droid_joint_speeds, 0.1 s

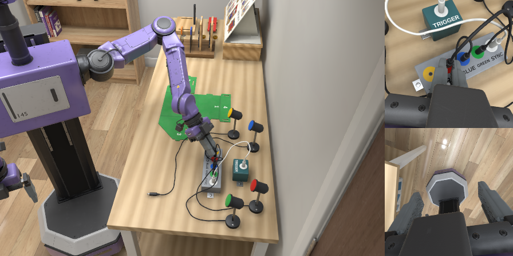R joints 136 22 52 87 105 95 -163, 521 -107 248, 0 0 -100, 0 -100 0, 94. L joints 56 111 103 124 -120 -48 79, 442 537 75, 61 29 -74, 43 -90 0, 10. Torso joints 693. Base. Camera 1169 121 1013, -65 30 -70, 42 91 0

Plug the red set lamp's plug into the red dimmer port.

[0.00, 0.00, 0.00, 0.00, 0.00, 0.00, 0.00, 0.00, -0.23, 0.12, 0.08, -0.24, 0.83, 0.80, -1.72, 1.00, 0.000, 0.000, 0.000, 0.00]
